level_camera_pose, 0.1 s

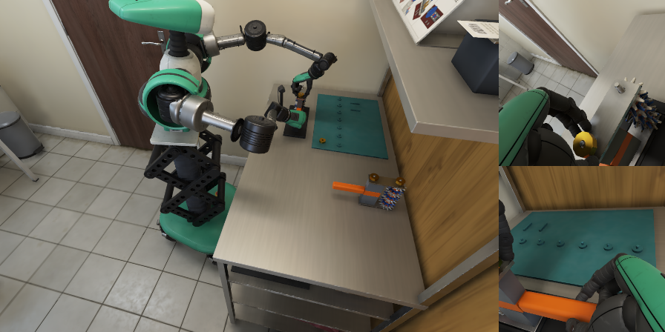R 226 726 1032, 15 69 71, 98 1 -22, 9, tips 15 30 124, 15 63 125, 7 45 63, -10 42 56, -22 42 51. L 246 654 1130, 0 100 -1, 74 -1 -68, 28, tips 15 -25 125, 24 -69 125, 7 -68 125, -10 -41 66, -22 -39 60. Base. Camera 815, -1 71 70, 100 1 0
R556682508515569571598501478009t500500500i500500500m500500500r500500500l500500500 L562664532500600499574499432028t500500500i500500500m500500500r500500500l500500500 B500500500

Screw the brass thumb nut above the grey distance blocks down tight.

R556682508515569571598501478000t501517495i503484495 L562664532500600499568499426025t501500500i500504500m499500500
